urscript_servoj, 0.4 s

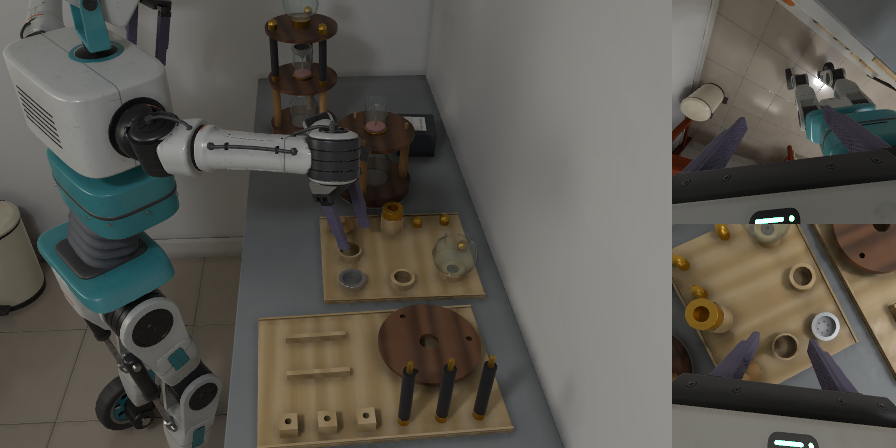R joints 102 60 -122 118 -109 82 -44, 410 -361 74, 9 -33 -94, -96 -27 0, 81. L joints 128 58 -97 116 -46 110 -115, 284 250 345, -26 0 -97, 0 -100 0, 128. Torso joints 400. Base. Camera -364 -1137 984, 53 57 -63, 74 -68 0
servoj([1.7787, 1.0435, -2.1208, 2.0554, -1.9099, 1.4362, -0.7763]) # right
rq_move(93) # right
servoj([2.2376, 1.0125, -1.6952, 2.0266, -0.8072, 1.9285, -2.0107]) # left
rq_move(0) # left
set_torso([0.400])
set_base([0.000, 0.000, 0.0000])

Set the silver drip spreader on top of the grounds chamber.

servoj([1.7799, 1.0453, -2.1213, 2.0585, -1.9106, 1.4374, -0.7756]) # right
servoj([2.2359, 1.0114, -1.6949, 2.0256, -0.8086, 1.9279, -2.0113]) # left
set_base([0.000, 0.000, -0.1594])
